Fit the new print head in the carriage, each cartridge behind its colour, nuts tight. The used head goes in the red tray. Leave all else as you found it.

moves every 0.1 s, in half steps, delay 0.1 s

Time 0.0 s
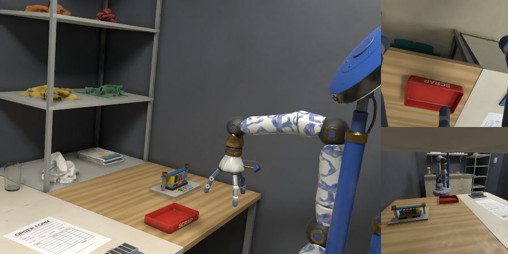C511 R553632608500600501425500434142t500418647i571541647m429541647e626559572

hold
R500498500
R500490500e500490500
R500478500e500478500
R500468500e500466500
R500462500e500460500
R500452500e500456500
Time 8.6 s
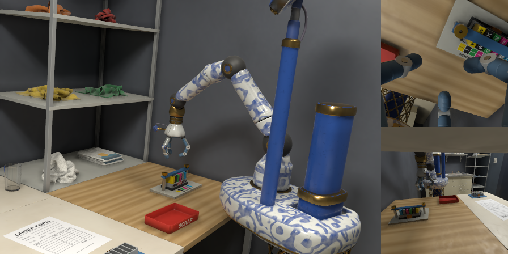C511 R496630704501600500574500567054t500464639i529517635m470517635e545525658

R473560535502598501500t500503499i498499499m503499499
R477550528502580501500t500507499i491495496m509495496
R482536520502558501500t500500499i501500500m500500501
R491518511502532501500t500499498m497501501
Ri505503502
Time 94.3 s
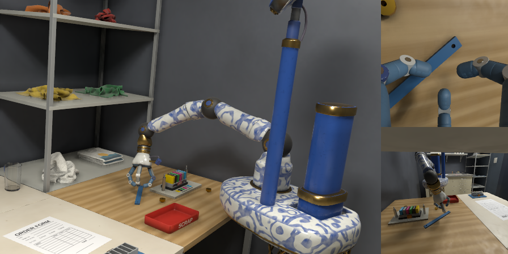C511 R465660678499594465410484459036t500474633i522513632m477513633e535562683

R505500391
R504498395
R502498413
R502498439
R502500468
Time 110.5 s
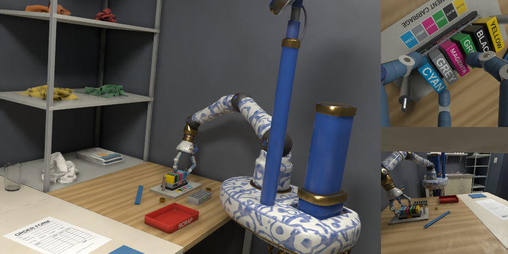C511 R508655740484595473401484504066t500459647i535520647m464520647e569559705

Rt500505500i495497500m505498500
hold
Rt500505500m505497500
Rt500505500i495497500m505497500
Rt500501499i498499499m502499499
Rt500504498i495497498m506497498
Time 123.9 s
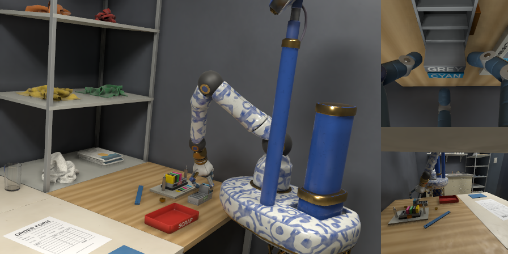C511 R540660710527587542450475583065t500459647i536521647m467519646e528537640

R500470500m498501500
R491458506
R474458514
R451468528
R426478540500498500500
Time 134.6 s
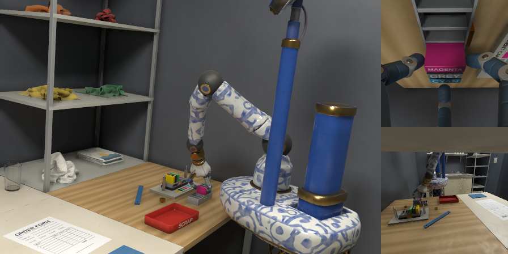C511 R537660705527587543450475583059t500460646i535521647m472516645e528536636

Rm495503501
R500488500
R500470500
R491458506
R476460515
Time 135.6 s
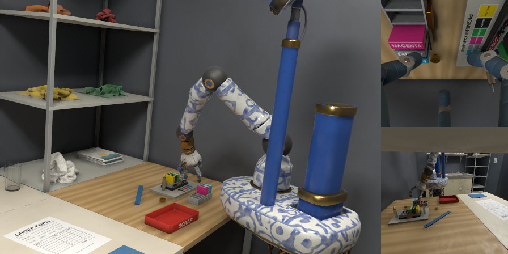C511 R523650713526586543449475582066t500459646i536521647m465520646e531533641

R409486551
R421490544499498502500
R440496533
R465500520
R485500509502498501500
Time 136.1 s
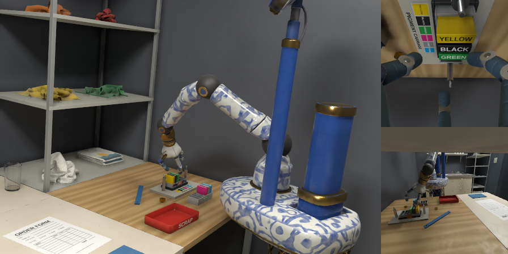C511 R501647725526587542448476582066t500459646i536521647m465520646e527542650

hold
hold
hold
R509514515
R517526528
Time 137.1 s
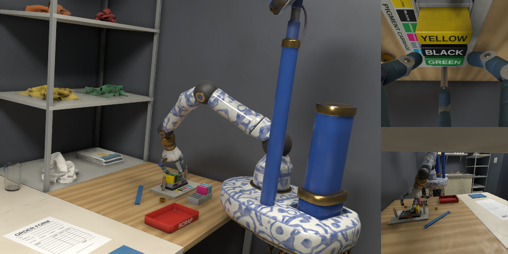C511 R503654732526587543448475582066t500459646i536521647m465520646e525548656

R502504501
hold
hold
Rt500505500i496498500m504498500
hold
Ri496498500m504498500
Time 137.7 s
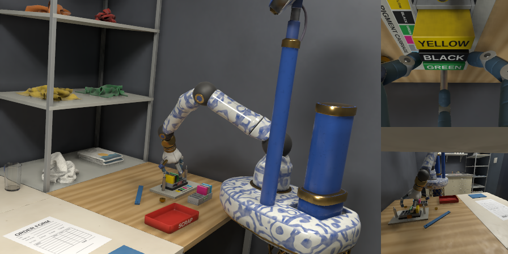C511 R503655733525587543448475582062t500462646i534520647m466520646e525549656

Rt500505500i496497500m504498500
Rt500501500i496497500m504498500
Ri499500500m501499500
R500500500t500503499i495497499m503498499
Rt500508498i492495497m507496498
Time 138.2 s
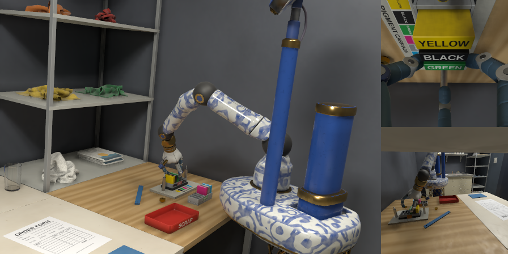C511 R503655733525587543448475581055t500464647i531518647m471517646e525549656

R500490500
R500474500t500508498i492494497m506496498
R500460500i493493498m503498499
R500454500
R502446497i494492498
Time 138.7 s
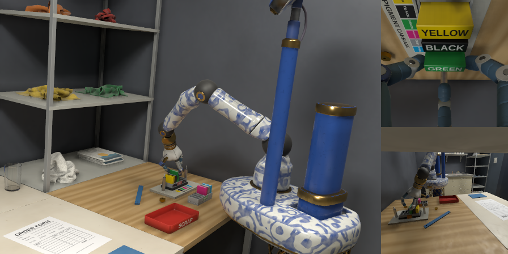C511 R503650733525587543448475581046t500466646i529519646m479512644e527544655

R509432489
R528438473
R550464449500502500500
R567492431
R574506424501502498500
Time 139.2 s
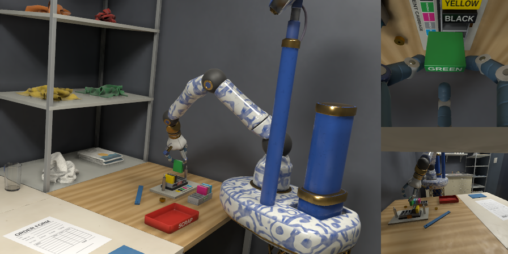C511 R509638727525587543448475582046t500466646i529519646m479512644e532533649

R575512422i494490498
R574514424498504499500
R569516428498504499500
R562516435
R546524451
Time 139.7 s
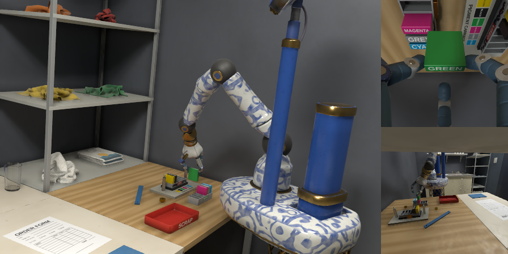C511 R529641705525587543449474582046t500466646i530518647m479512644e539523633

R526538474
R508546491
R501546498
R500532500
R500516500500502500500
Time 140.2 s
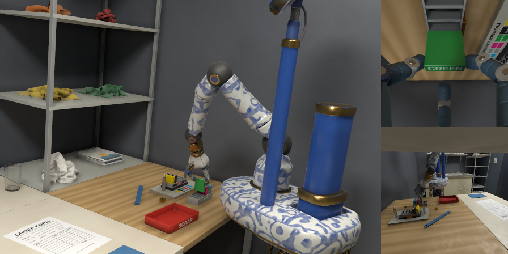C511 R534650700526587543449475582046t500466646i530518647m479512644e534528632

hold
hold
hold
R502504501500498500500
R503510502
R503514502
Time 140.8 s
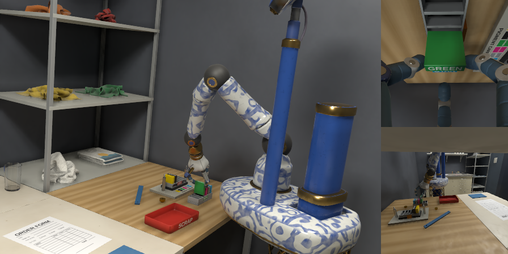C511 R534653700526587543450475583046t500466646i530518647m479512644e532530632

R502512501
R500508500i494490497
hold
hold
hold
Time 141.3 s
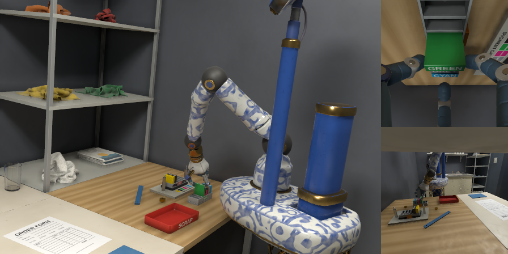C511 R534655701526587543449475582046t500466646i530518647m479512644e530532633

R500508500
R500516500
R500520500
R500518500
hold
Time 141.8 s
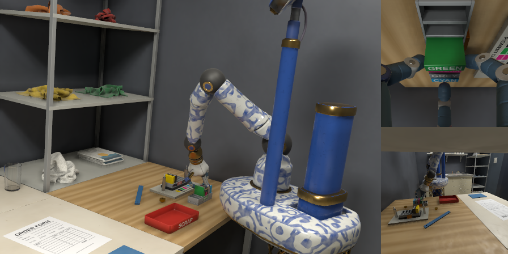C511 R534659701526587543449475582046t500466646i530518647m479512644e528535633

R500504500
hold
hold
Rt500505499i495494498
Rt500502500i498498500
Rt500499500i501500500
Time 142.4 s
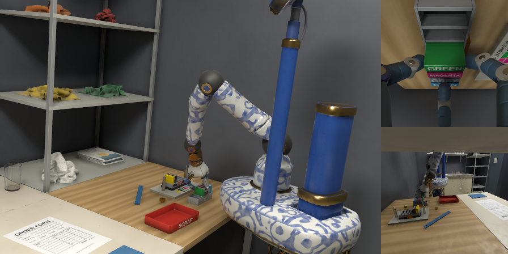C511 R534660701526587543449475582047t500466646i530518646m479512644e528535633

Rt500499500i501500500m499501500
Rt500498500i502500500m498501500
Rt500498500i502501500m497502500
Rt500494500i505502500m492504501
Ri505502500m489506502
Rt500497500i503501500m490506502
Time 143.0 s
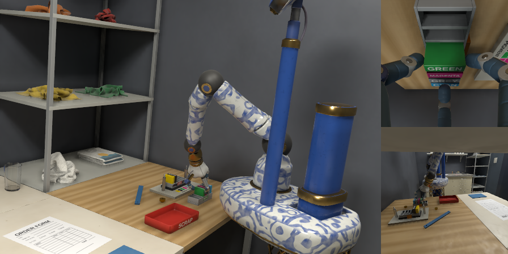C511 R534660701526587543449475582059t500459646i535521647m472516645e528536633

hold
R500496500m496502501
R500480500
R496462502
R483458511
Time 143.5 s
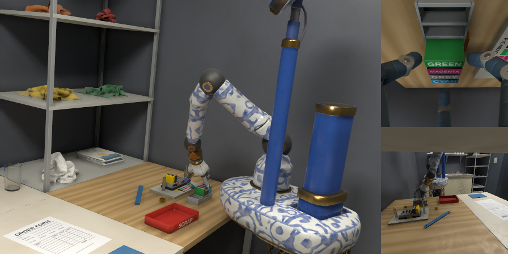C511 R534657701526587543449475582066t500459646i536521647m465520647e529534633

R462462521
R436472535500498500500
R417480546
R408482552
R406482553500498500500
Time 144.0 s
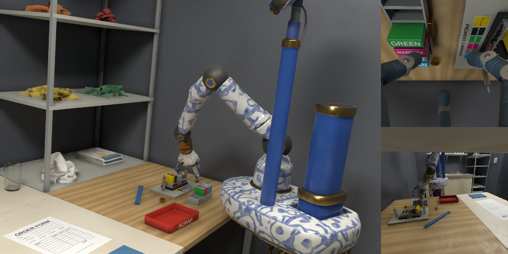C511 R520649709526587543449475582066t500459646i536521647m465520647e532531637

R407484551
R411486549
R432496539
R456506524
R478508512
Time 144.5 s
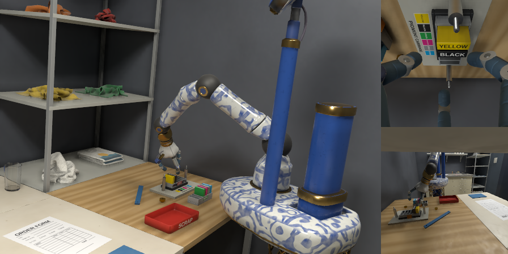C511 R499646721526587543448475582066t500459646i536521647m465520647e527541647

hold
hold
hold
hold
R508512513
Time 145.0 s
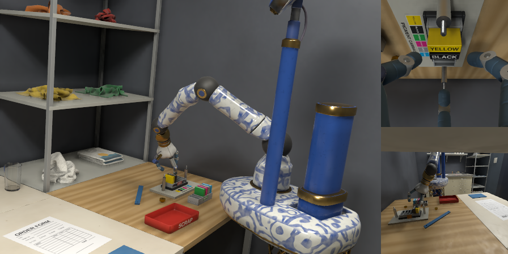C511 R497647722526587543448475582066t500459646i536521647m465520647e525543648

R517524525
R517530528
R512528522
R507524514
R506522509
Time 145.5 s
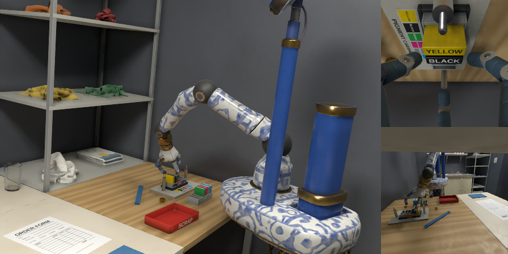C511 R500653727526586543448475582066t500459646i536521647m465520647e525546652

R503512502
R500504500
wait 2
Rt500503500i498498500m503499500
Rt500505500i496497500m504498500
Rm504498500
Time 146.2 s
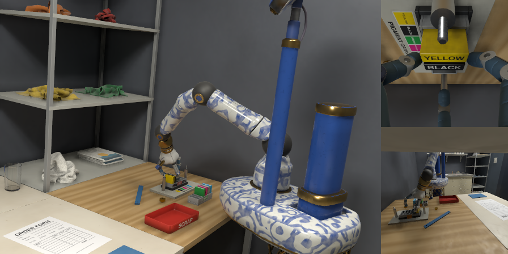C511 R500655728526587543448475582062t500461646i534520647m467519647e524548653

Rt500505500i496498500m504497500
Rt500505500i496498500m504498500
Rt500501500i499500500m501499500
Rt500503499i495497499m504498499
Rt500506498i491494497m507496497
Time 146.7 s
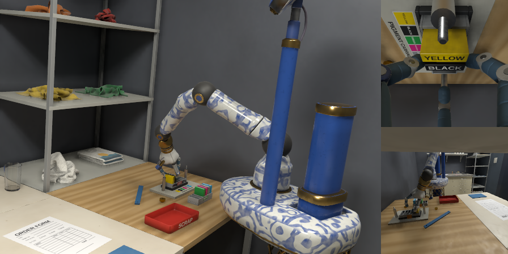C511 R500655728526587543448475582054t500465647i531519647m471517646e524548653

R500496500
R500482500t500507498i492493497m506497498
R500466500
R500456500m502499500
R503452499
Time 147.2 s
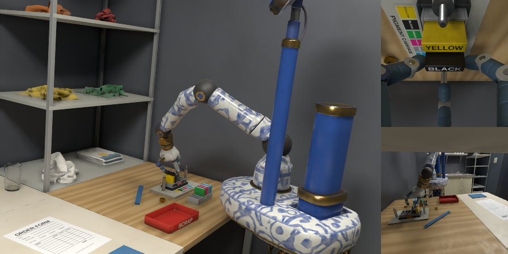C511 R500651728526587543448475582047t500466646i529518646m479513644e525546653

R506440494
R515432484
R538450460i494491498
R561478440
R573500426498502499500
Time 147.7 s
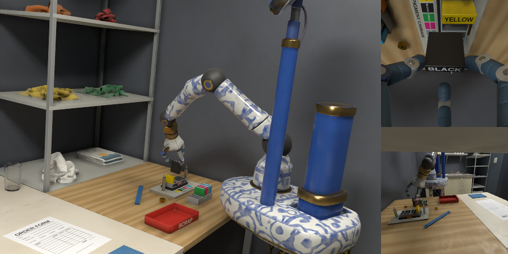C511 R508637720525587543448474581046t500466646i529519646m479512644e533531645

R575510425
R575514425
R573514426501502498500
R567516431
R557520442498504499500
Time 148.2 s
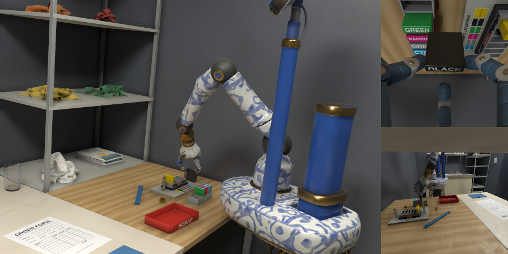C511 R525640702525587543448474582046t500466646i529518646m479512644e538524635

R536532464
R515544484
R505548496i494490498
R503540499
R500524500
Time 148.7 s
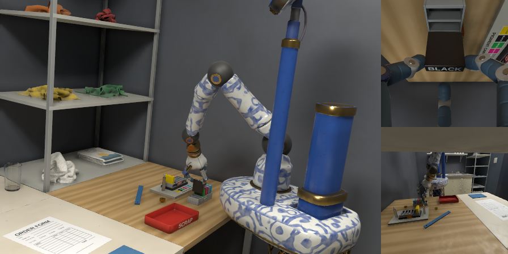C511 R531650696527587542450475583046t500466646i530518646m479512644e535526630

hold
hold
hold
hold
R502504501
R502510501500498500500
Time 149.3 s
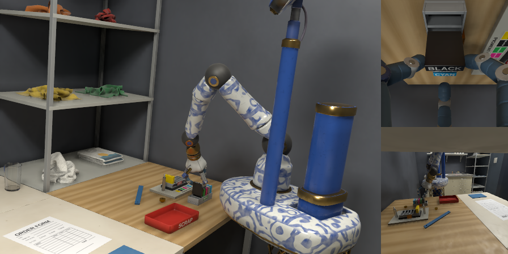C511 R531652696526587542450475583046t500466646i530518647m479512644e533529630

R500512500
R500512500
hold
R500502500
hold
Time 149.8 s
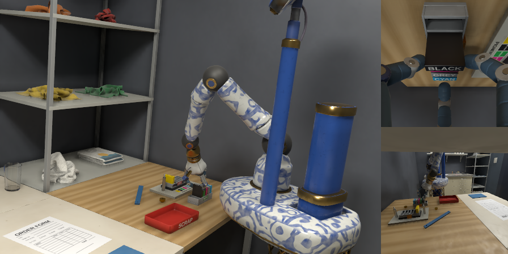C511 R531655696526587542449475582046t500466646i530518647m479512644e531531631

hold
R500508500
R500518500
R500522500
R500518500
R500510500
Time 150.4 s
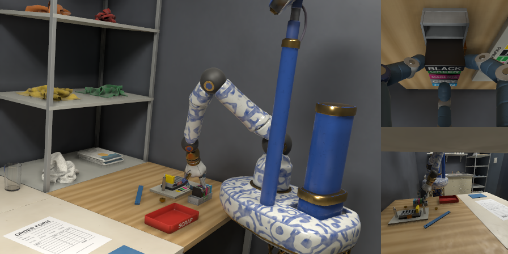C511 R531658696526587542449475582046t500466646i530518647m479512644e529533631

hold
hold
Rt500505499i495493498
Rt500502500i498498500
Rt500499500i501500500
Rt500499500i501501500m499501500
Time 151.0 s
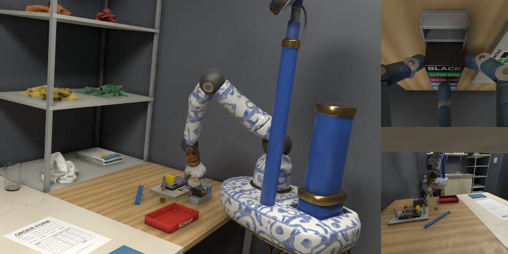C511 R531659696526587542449475582047t500465646i530518647m479512644e529534631

Rt500498500i502501500m498501500
Rt500498500i502501500m497502500
Rt500494500i505502500m492504501
Ri504501500m489506502
Rt500498500m490506502
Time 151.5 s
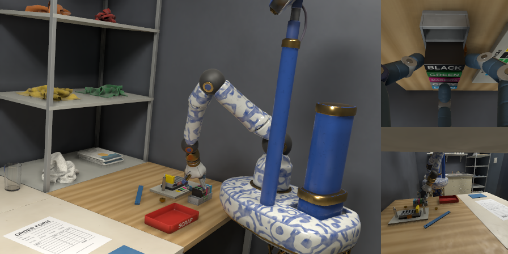C511 R531659696526587542449475582057t500460647i534520647m474515644e529534631

Rm493504502
R500496500
R500480500
R496462502m499501500
R481456511
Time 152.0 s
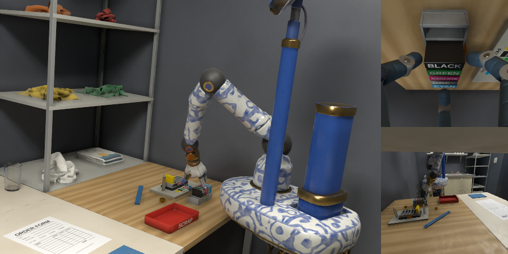C511 R531656696526587542449475582065t500459647i535520647m466520647e531531631

R459460523
R433468537
R414474547
R406476553500498500500
R404476555
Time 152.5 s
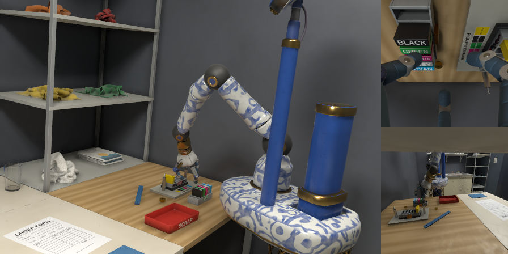C511 R518648703526587542449476583065t500459647i536520647m465521647e532530636

R406476553502498501500
R411482549
R436502535502498501500
R462522521
R485520509
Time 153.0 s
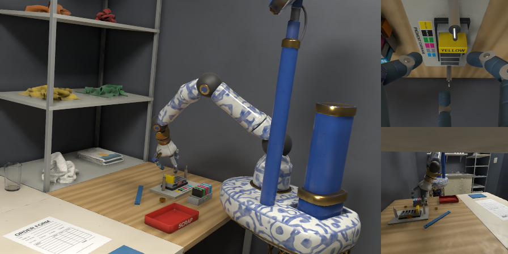C511 R495644716526587543448475582065t500459647i536520647m465521647e526542646

R496508502
hold
hold
R507514514
R516526527
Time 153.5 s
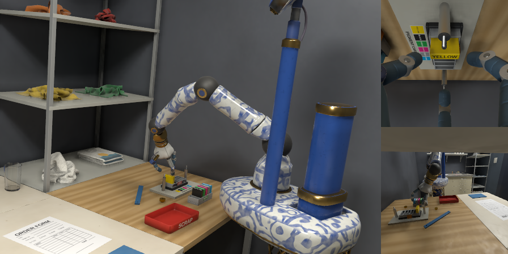C511 R494646717525587543448475581065t500459647i536520647m465521647e525543646

R518530531
R515528524
R509526515
R504522508
R503512502
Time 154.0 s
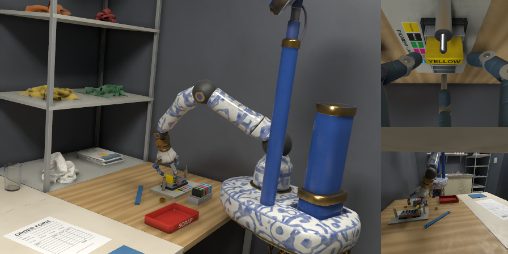C511 R498654723526587543448475582065t500459647i536520647m465521647e523548651

R502504501
hold
hold
Rt500503500i497499500m502498500
Rt500505500i495498500m504497500
Rt500505500
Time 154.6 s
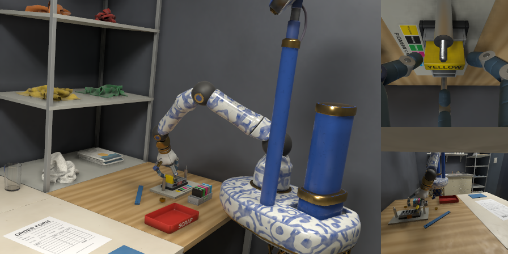C511 R498655723525587543448475581061t500462647i534519647m466519647e523548651

Rt500505500i495497500m504498500
Rt500505500i495497500m504498500
Rt500501499i498498499m502499499
Rt500504499i494495498m505497499
Rt500506498i491494497m507496498
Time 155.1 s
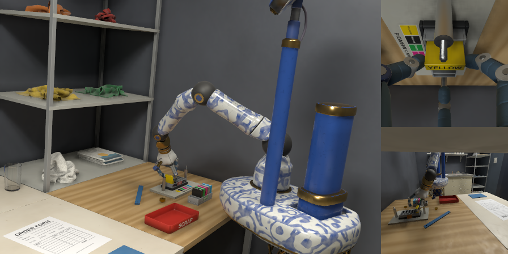C511 R498655723525587543448475581054t500465647i530519647m471517646e523548651

R500496500t500507498i492494497
R500480500t500508498i492493497m505497498
R500462500
R500452500
R502450497
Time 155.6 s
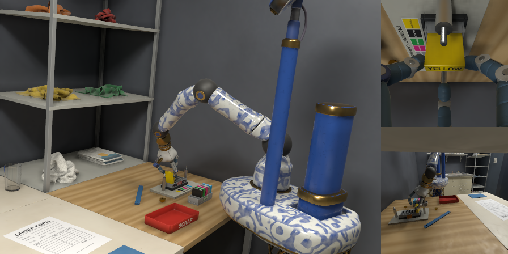C511 R498649723525587543448475581046t500466646i528519646m478512644e525544650

R523452477
R544456455500502500500i494491498
R564472435
R574492424
R580502418
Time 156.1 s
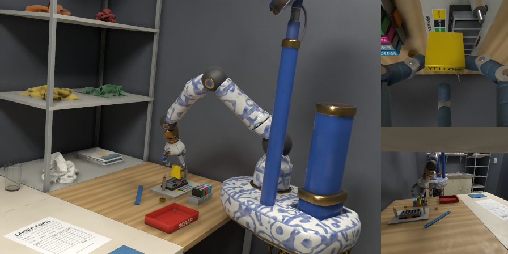C511 R510640711525587543448474582046t500466646i528519646m478512644e533530640

R581504417
R579504420499504497500
R570508429i494490497
R547524454
R524542478
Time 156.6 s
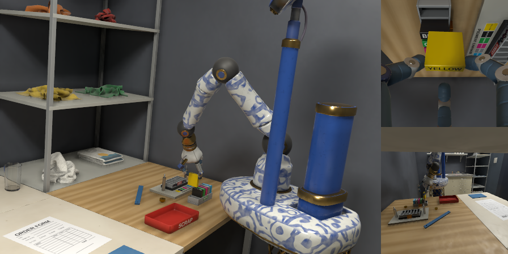C511 R527642693526587543449474582046t500466646i529519646m478512644e539523629

R507550493
R502544497
R501526498
R500510500
hold
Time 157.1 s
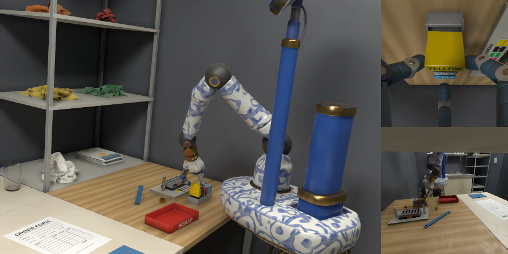C511 R529652691527586543449475582046t500466646i529518646m478512644e533529627

hold
R500504500
R500512500
R500514500500498500500
R500512500
hold
